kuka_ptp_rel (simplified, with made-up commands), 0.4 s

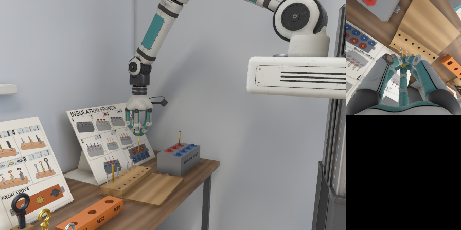R joints 14 52 95 0 33 -84, 599 -137 186, 0 0 -100, 36 93 0, 0, tips 0 -8 144, 7 -3 144, 5 6 144, -5 7 144, -8 -3 144. Torso joints 864. Base. Camera 99 858 432, 34 -93 -15, -94 -35 3

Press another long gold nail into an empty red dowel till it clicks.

PTP_REL {A1 9.37, A2 -0.12, A3 0.16, A4 0.58, A5 -0.09, A6 -8.60}
GRIP(0.0)
